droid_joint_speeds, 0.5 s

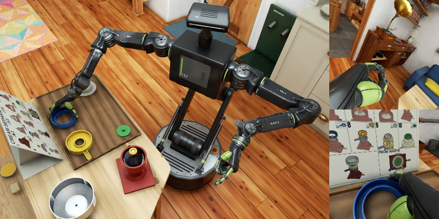R joints 72 79 -94 89 42 -38 110, 535 -531 798, 43 25 -86, 49 -87 -1, 96, tips 17 -24 117, 21 118 117, 3 117 119, -13 114 117, -28 109 99. L joints 81 85 -81 128 30 -42 140, 519 296 1020, 64 -63 -43, -70 -71 0, 0, tips 32 -78 94, 29 -110 121, 6 -40 64, -10 -37 59, -22 -38 54. Torso joints 336. Base. Camera 1061 375 1965, -57 -31 -76, -52 85 3

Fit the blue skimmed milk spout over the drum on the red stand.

[0.21, 0.02, 0.22, 0.40, 0.15, -0.53, -0.13, 0.00, 0.000, 0.000, 0.000, 0.000, 0.000, 0.000, 0.000, 0.000, 0.000, 0.000, -0.003, 0.001, 0.000, 0.000, 0.000, 0.00, 0.00, 0.00, 0.00, 0.00, 0.00, 0.00, 1.00, 0.000, 0.000, 0.000, 0.000, 0.000, 0.000, 0.000, 0.000, 0.000, 0.000, 0.000, 0.000, 0.000, 0.000, 0.000, 0.000, 0.000, 0.000, 0.000]
